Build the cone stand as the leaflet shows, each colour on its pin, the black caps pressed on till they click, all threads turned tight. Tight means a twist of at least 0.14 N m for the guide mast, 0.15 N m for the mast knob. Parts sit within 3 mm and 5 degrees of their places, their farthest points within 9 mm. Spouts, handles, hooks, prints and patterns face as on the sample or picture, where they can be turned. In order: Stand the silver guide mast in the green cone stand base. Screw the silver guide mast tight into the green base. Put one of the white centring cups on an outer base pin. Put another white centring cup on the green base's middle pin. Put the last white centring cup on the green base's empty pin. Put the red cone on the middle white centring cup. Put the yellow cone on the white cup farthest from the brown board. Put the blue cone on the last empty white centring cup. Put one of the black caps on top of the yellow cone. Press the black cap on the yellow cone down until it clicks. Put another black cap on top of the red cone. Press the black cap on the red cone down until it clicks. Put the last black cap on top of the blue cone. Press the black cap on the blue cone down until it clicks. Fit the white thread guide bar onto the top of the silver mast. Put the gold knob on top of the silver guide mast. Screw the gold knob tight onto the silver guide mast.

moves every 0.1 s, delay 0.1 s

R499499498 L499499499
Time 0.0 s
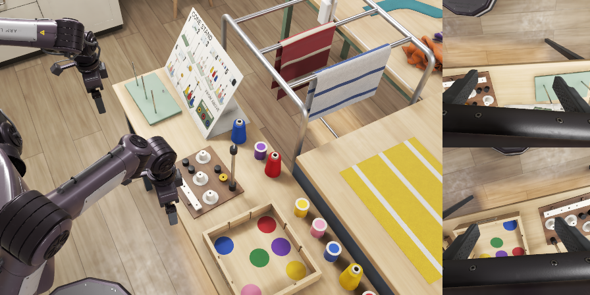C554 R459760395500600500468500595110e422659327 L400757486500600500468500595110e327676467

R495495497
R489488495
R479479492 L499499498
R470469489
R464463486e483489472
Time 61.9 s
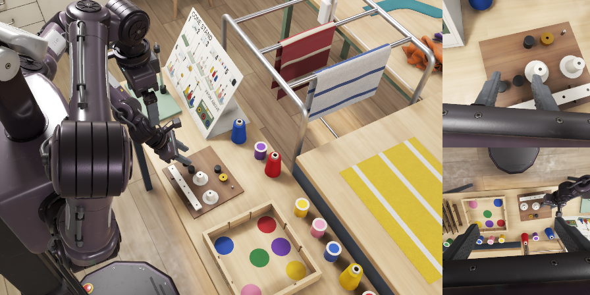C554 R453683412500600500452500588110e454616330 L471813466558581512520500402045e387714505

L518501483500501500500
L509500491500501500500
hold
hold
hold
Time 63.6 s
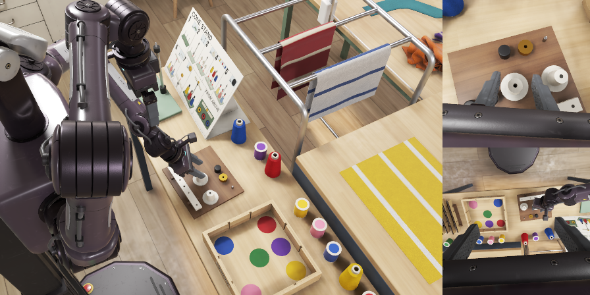C554 R453683412500600500452500588110e454616330 L478822460558581510518500402045e395720502

L499521498
L499513498
L499505499
L499501499
hold
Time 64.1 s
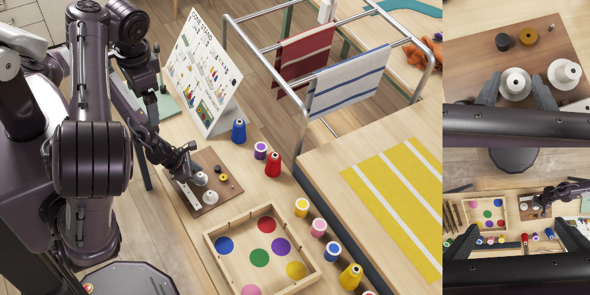C554 R453683412500600500452500588110e454616330 L477828460558581510518500402045e397723499

L500499499500500500476
hold
hold
hold
hold
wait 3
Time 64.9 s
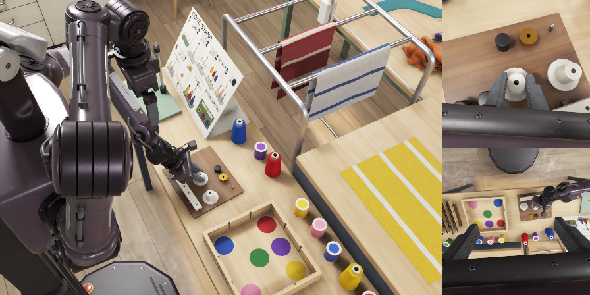C554 R453683412500600500452500588110e454616330 L477828460558581510518500402026e397723499

L499499499500500500493
L499499499500500500504
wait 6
L500489499
L499476500
L496463506
L491456513500498500500
L483457526500497500500
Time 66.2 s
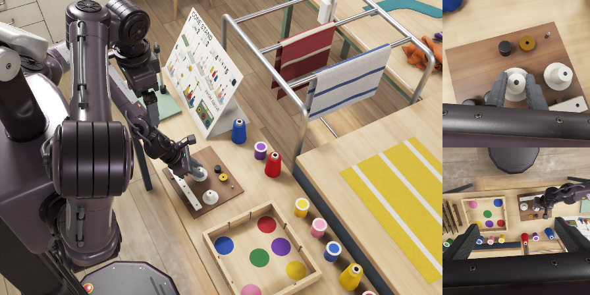C554 R453683412500600500452500588110e454616330 L476816462558581510518500402026e390715505

L477463538500496500500
L474468543500495500500
L473470544500495500500
L472474545500495500500
L471479547501495500500
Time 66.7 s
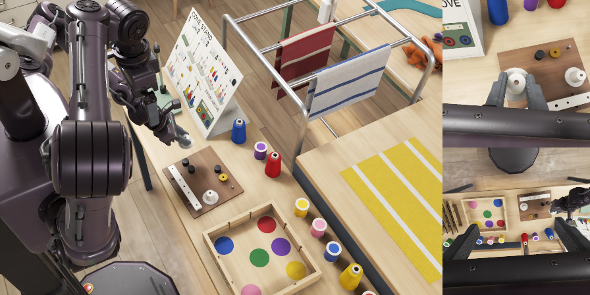C554 R453683413500600500452500588110e454616330 L463797484557581515527499404026e364699508

L470484548501495500500
L470488549500495500500
L469492551500495500500
L469496551500495500500
L469498551500495500500
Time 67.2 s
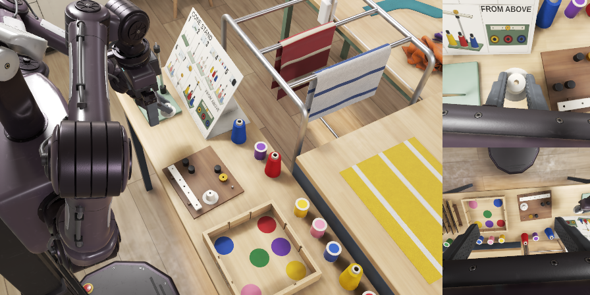C554 R453683412500600500452500588110e454616330 L446791512555581521536499407026e344689501

L469498550500495500500
L468499550501495500500
Re500499502 L469499550501496500500e491499494
L470498547500496500500
L473498542500496500500
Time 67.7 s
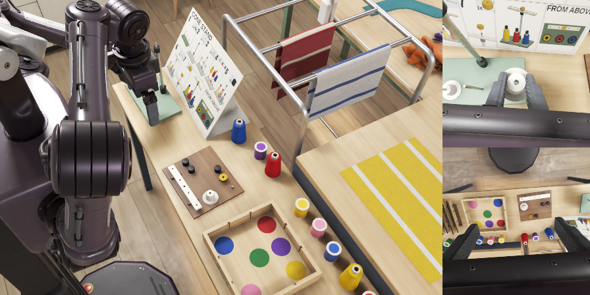C554 R453683412500600500452500588110e454616329 L429790540553581525544499410026e338687497

L479500530501497501500
L488498519501498500500
L495498509
L498498502500499500500
hold
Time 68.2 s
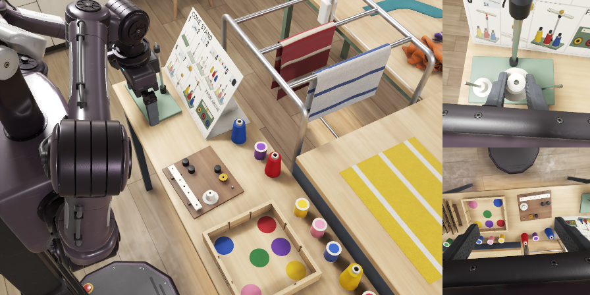C554 R453683412500600500452500588110e454616329 L421790553552581528547500412026e338686497

L500499498
hold
L500501498
L500504499
L500506499
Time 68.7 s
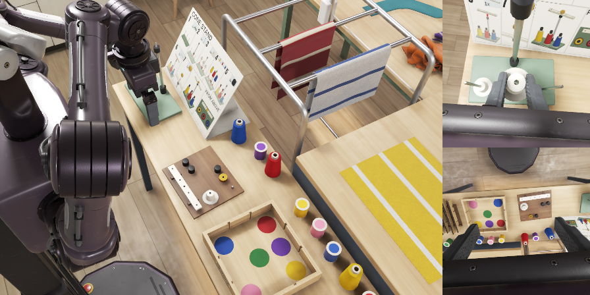C554 R453683412500600500452500588110e454616329 L421791553552581528548500412026e338687498

L500508498
L499509498
L500510498
L500515498
L499523498
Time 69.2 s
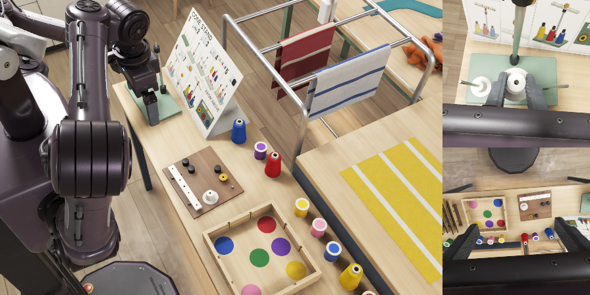C554 R453683412500600500452500588110e454616329 L421797553552581528548500412026e342688500

L500532499
L500537499
L500538499
L499536498
L499529498
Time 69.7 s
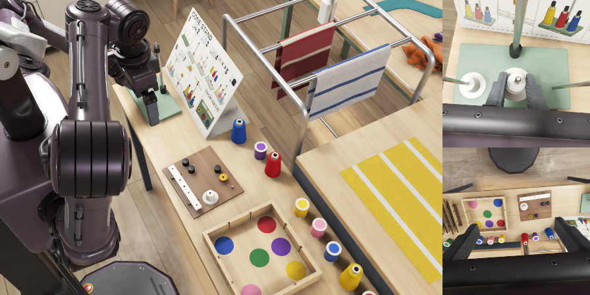C554 R453683412500600500452500588110e454616329 L421816553552581527547499412026e355698505

L499520498
L499514498
L499510498
L500505498
hold
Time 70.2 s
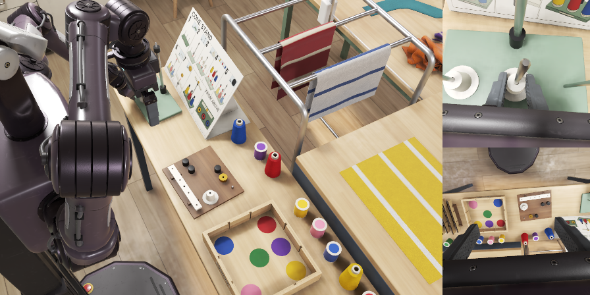C554 R453683412500600500452500588110e454616329 L421826553552581528548500412026e360703506

hold
L500499498500501500516
hold
L500499499500500500500
hold
hold
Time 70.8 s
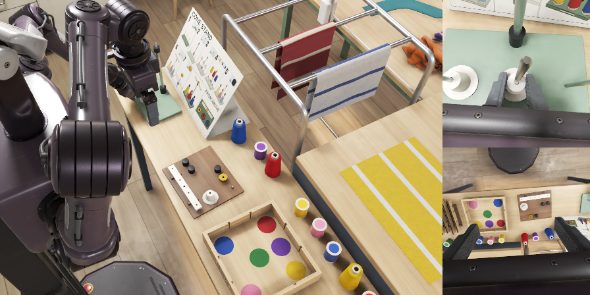C554 R453683412500600500452500588110e454616329 L421826553552581528547500412027e360703506

L499499499
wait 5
L500498499
hold
hold
hold
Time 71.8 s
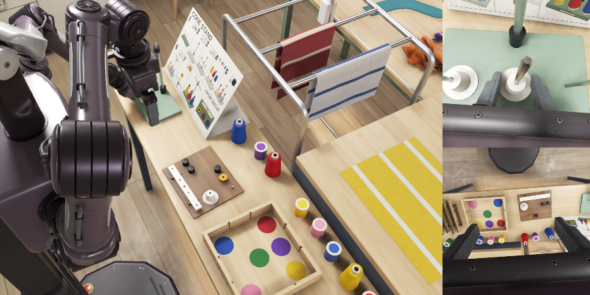C554 R453683412500600500452500588110e454616329 L421826553552581527547500412042e360703506

L496488497
L491476494
L486463492
L485454488
L491452477
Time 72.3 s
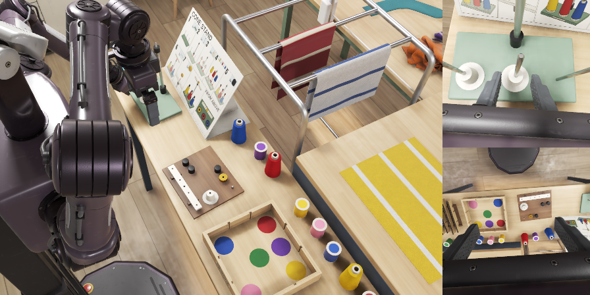C554 R453683412500600500452500588110e454616329 L416812550552581528547500412042e347692503

L501458465e465478482
L516477457e482491490
L529495452e501503501
L535505450
L535507450
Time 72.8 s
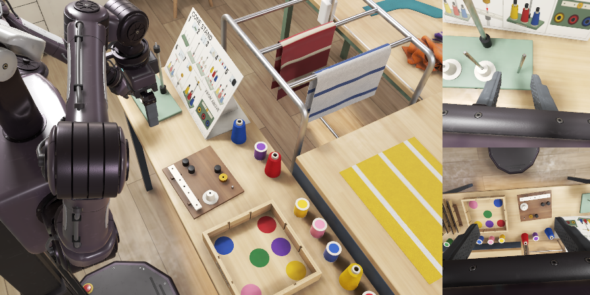C554 R453683412500600500452500588110e454616330 L426802527552581528547500412042e340688499

L535507450
L534506450
L533506449
L533506449e540521512
L534506450
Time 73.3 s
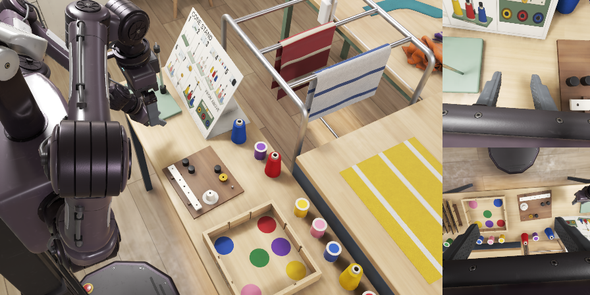C554 R453683412500600500452500588110e454616329 L445806499552581528547500412042e357697506

L535506451
L534507450
L534506450
L534506450
L534506450
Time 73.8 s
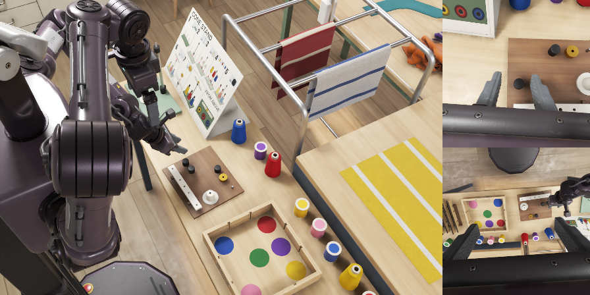C554 R453683412500600500452500588110e454616330 L465810473552581528547500412042e382712506

L534506450
L533507450
L531506453
L528505458
L521504468
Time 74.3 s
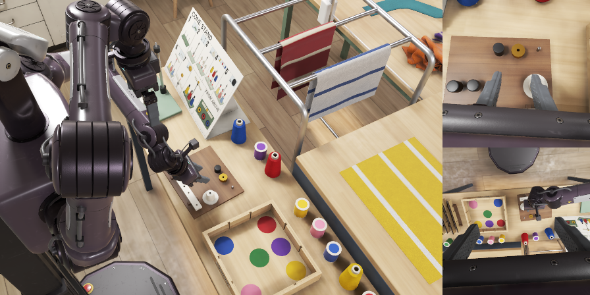C554 R453683412500600500452500588110e454616330 L483814447552581528548500412042e403729493

L513502479
L505500490
L501500497500500500500
L499500500
hold
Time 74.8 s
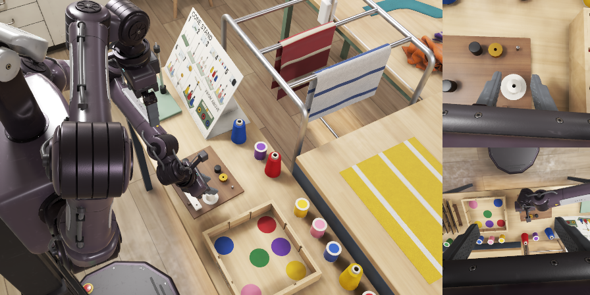C554 R453683412500600500452500588110e454616330 L487814441552581528548500412042e407733489

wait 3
L500500500
hold
hold
L499499499
hold
L499504499
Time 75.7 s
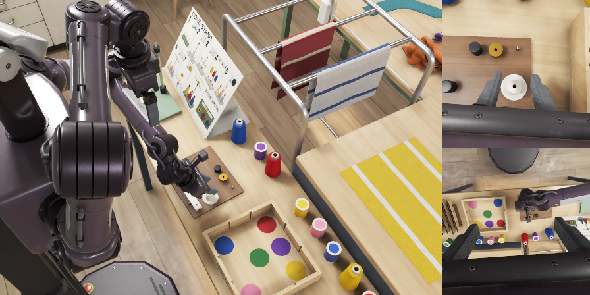C554 R453683412500600500452500588110e454616330 L487815442552581528547500412042e407732489

L498513499
L498521499
L499526499
L499523499
L499516499
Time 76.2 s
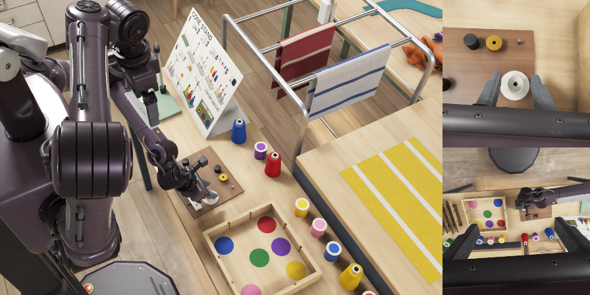C554 R453683412500600500452500588110e454616330 L486825441552581528548500412042e411733486

L499509500
hold
hold
L499499499501500500479
hold
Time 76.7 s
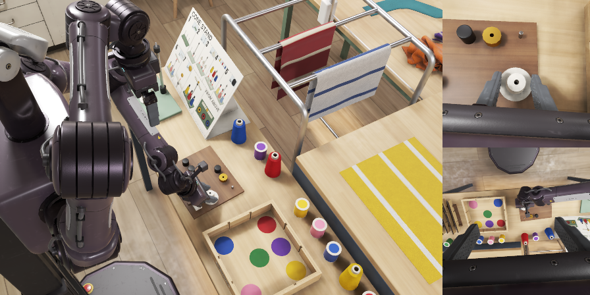C554 R453683412500600500452500588110e454616330 L486828442552581528548500412042e412734485

L500499499500500500500
hold
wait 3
L499500499500500500490
hold
hold
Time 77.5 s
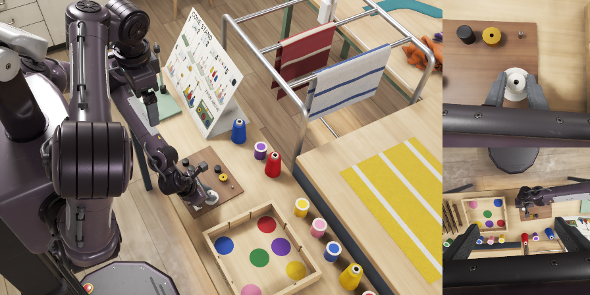C554 R453683412500600500452500588110e454616330 L486828441552581528548500412028e412734485

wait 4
L499489499
L498477501
L494468510
L488464520
L480470534
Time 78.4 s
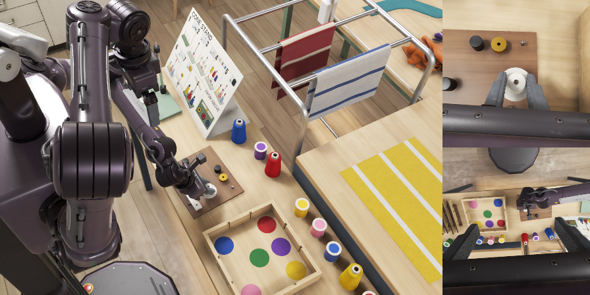C554 R453683412500600500452500588110e454616330 L484816446552581528547500412028e405730492

L473479544
L471483548
L471483549e462464524
L471484548
L471484547
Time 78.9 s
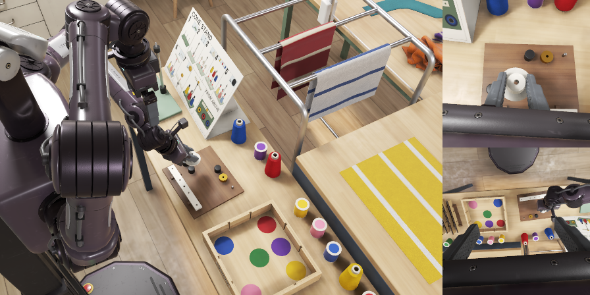C554 R453683413500600500452500588110e454616330 L468805472552581528547500412028e383711506

L471483547
L471483548
L471483548
L472483548
L472483548
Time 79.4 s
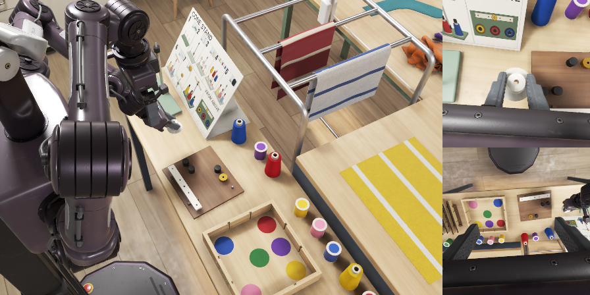C554 R453683412500600500452500588110e454616330 L452796499552581528547500412028e356696506

L471483548
L471484548
L472485547
L473488545
L476492541
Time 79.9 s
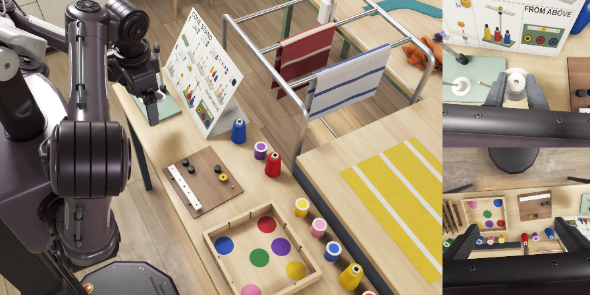C554 R453683412500600500452500588110e454616329 L437788526552581528547500412028e340687499

L483499528
L490505514
L496505504
L499501500
hold
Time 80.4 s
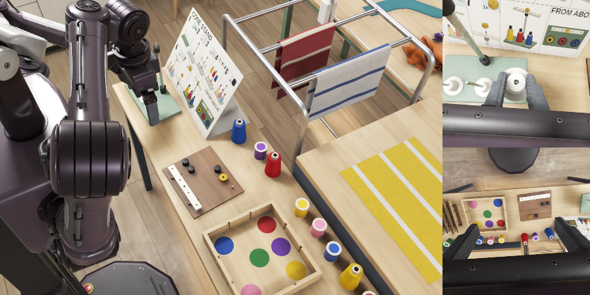C554 R453683412500600500452500588110e454616329 L432790535552581528547500412028e338686498

hold
hold
hold
L500503499
L501507499
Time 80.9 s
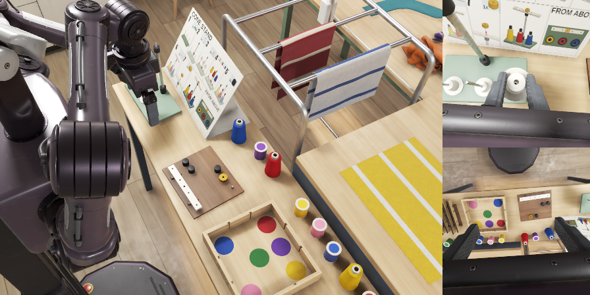C554 R453683412500600500452500588110e454616329 L432790535552581528547500412028e339686498

L500508499
L499508499
L500508499
L500510499
L499516499
